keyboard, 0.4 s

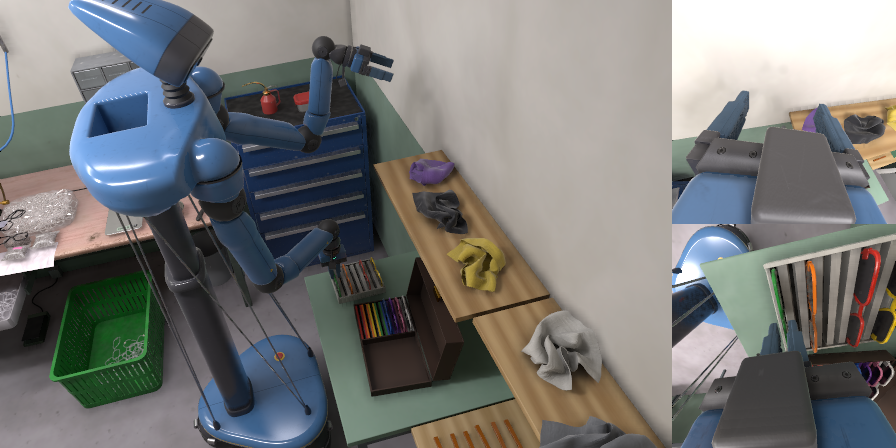R -135 1385 1302, 0 100 0, 97 0 24, 14. L 106 720 1572, 92 37 -9, -9 0 -100, 94. Base. Camera 1463, -6 66 75, 100 9 0

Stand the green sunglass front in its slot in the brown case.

R> f8 w1
